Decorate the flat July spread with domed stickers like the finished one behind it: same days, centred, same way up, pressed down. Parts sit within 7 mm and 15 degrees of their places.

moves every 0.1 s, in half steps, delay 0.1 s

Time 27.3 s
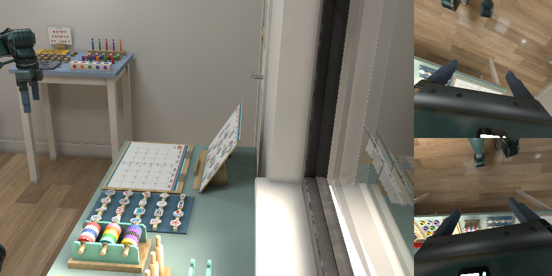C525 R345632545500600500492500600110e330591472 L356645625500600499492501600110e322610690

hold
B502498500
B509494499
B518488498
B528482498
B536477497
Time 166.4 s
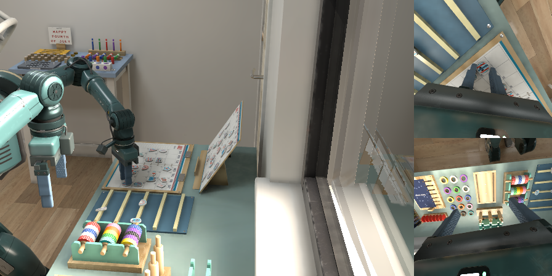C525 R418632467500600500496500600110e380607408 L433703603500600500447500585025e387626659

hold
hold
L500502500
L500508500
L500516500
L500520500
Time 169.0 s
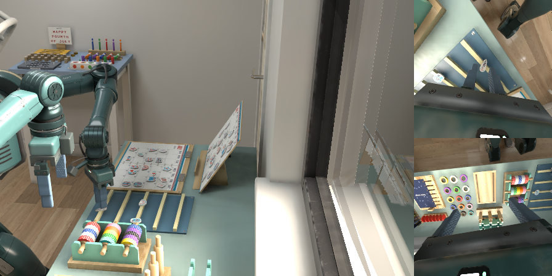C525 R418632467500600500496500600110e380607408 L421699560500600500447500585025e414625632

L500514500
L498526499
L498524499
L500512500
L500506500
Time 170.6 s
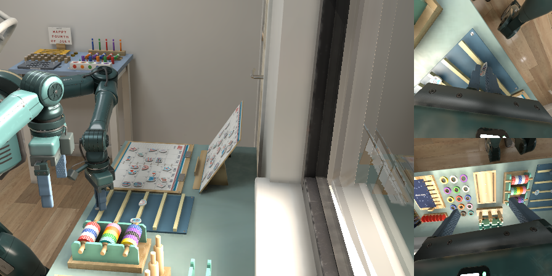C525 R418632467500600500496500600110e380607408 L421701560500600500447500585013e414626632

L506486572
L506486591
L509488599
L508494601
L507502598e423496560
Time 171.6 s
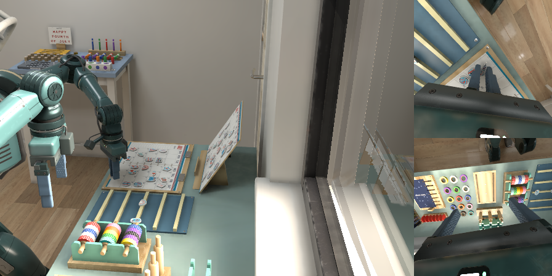C525 R418632467500600500496500600110e380606408 L424700605500600500447500585013e379625663

L503508531
L501502510
hold
L500500500
L500502500
L500510500500498500500
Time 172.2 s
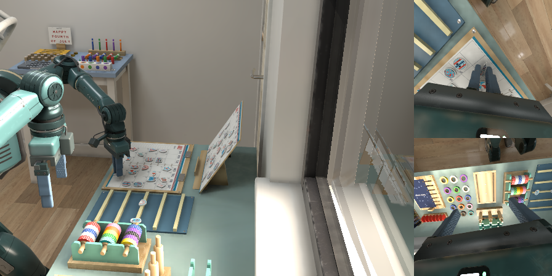C525 R418632467500600500496500600110e380606408 L425702614500600500447500585013e374627665

L500518500
L498518499499498502500
L500512500500498500505
L500506500
L500502500500500500500
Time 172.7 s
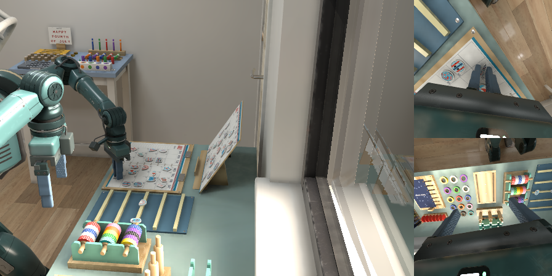C525 R418632467500600500496500600110e380606408 L425705614500600500446500584013e375627665

hold
hold
L500490500
L500484500500500500482
L500486500
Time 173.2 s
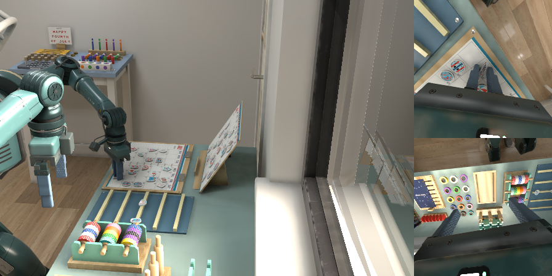C525 R418632467500600500496500600110e380606408 L425705614500600500446500584018e374627665

hold
hold
L500502500
L500510500
L500518500
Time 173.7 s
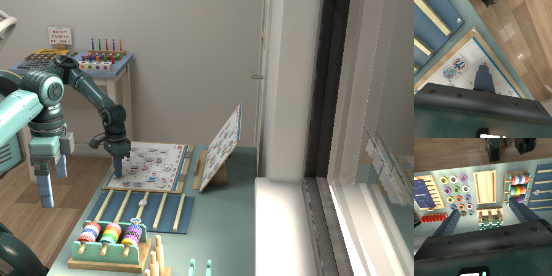C525 R418632467500600500496500600110e380606408 L425703614500600500446500584000e374627665

L500520500
L500520500
L500522500
L500520500
L500502500
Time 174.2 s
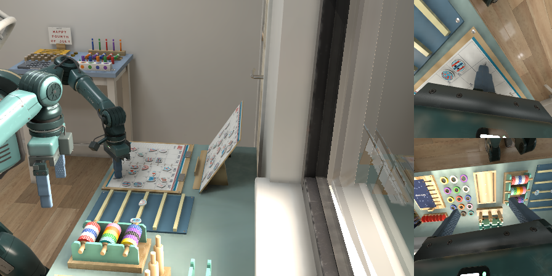C525 R418632467500600500496500600110e380606408 L425705614500600500446500584000e375627665

L500484500
L500482500
L498488499
hold
hold
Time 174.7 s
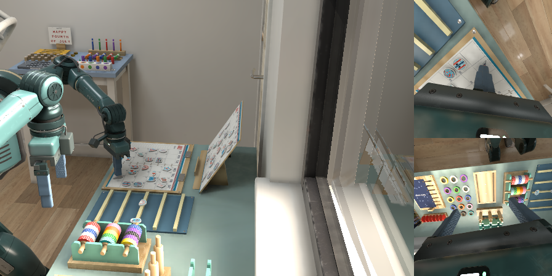C525 R418632467500600500496500600110e380606408 L425702614500600500446500584000e374627665

L492476509500500500540
L483450518500500500540
L473424528500500500540
L467412534500500500540
L464410539500500500540
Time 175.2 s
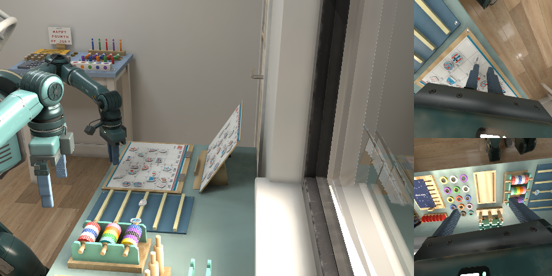C525 R418632467500600500496500600110e380606408 L420690618500600500446500584024e366626667

L462416539502500501540
L462426539502500501540
L462436539500500500540
L462446539499500502540
L465454538501500503540e457520499
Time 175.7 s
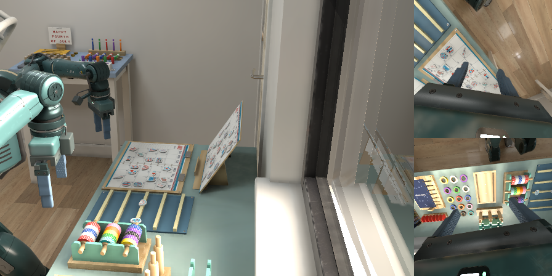C525 R418632467500600500496500600110e380606408 L410670628501600500446501584069e350627670

L471466532502500501537e469520499
L477476524e476514498
L488486514e488504498
Le498500499
hold
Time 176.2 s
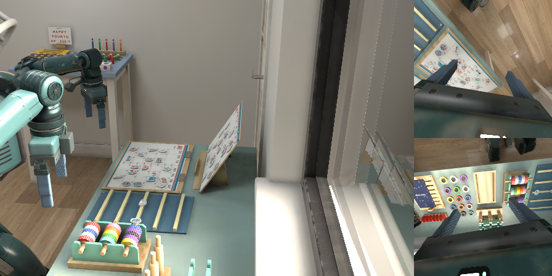C525 R418632467500600500496500600110e381607409 L404663634500600500446500584110e341631669

hold
hold
hold
hold
hold
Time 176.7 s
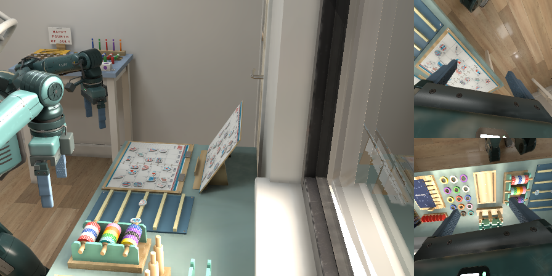C525 R418632467500600500496500600110e380607409 L404663634500600500446500584110e341630669

hold
hold
hold
hold
hold
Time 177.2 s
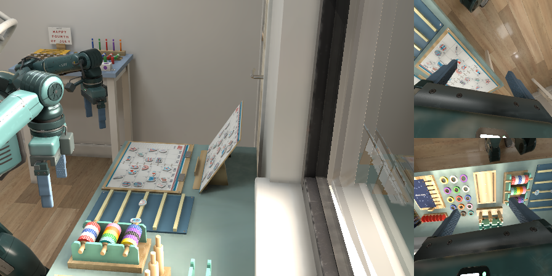C525 R418632467500600500496500600110e380607409 L404663634500600500446500584110e342630669

done
